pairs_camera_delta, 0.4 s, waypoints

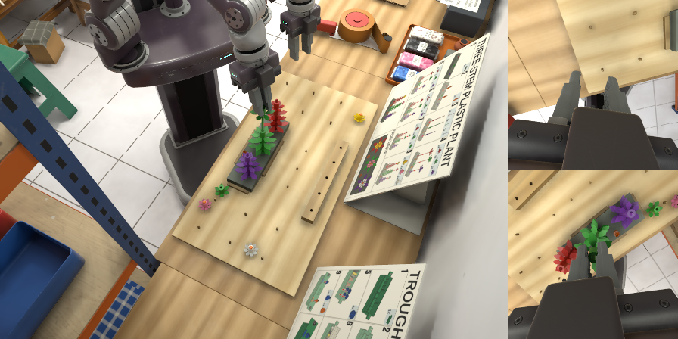R 18 -140 849, 17 66 73, -81 51 -28, 12. L 125 -321 1038, 9 60 80, -80 52 -29, 32. Camera 873, -1 -50 -87

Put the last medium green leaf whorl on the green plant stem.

R: position x=+1 y=+5 z=+10 rotation rx=+0.0 ry=-0.5 rz=-0.8 grip=-12 | L: position x=+0 y=+0 z=+0
